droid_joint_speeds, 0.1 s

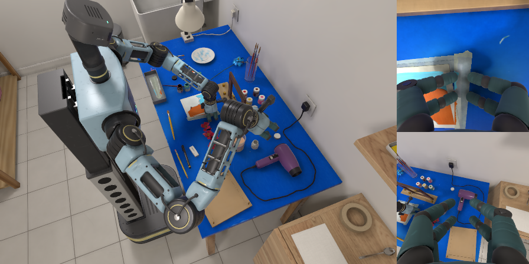R joints 53 70 -25 118 76 -85 113, 519 -300 441, 62 17 -77, 26 -96 -1, 24, tips 19 -20 131, 19 20 131, -19 20 131, -19 -20 131. L joints 53 22 -86 69 58 -71 136, 480 125 -7, 1 6 -100, -9 -99 -6, 13, tips 19 14 109, 19 -15 109, -19 -16 109, -19 13 109. Torso joints 757. Base. Camera 161 -730 1185, 15 54 -83, 94 -34 -5

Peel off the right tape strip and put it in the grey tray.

[-0.01, 0.01, 0.01, 0.01, 0.01, 0.00, 0.00, 0.79, 0.000, 0.000, 0.000, 0.000, 0.000, 0.000, 0.000, 0.000, 0.000, 0.000, 0.000, 0.000, 0.08, -0.23, -0.14, -0.13, -0.21, -0.30, 0.21, 1.00, 0.000, 0.000, 0.000, 0.000, 0.000, 0.000, 0.000, 0.000, 0.000, 0.000, 0.000, 0.000, 0.000, 0.000, 0.000, 0.00]
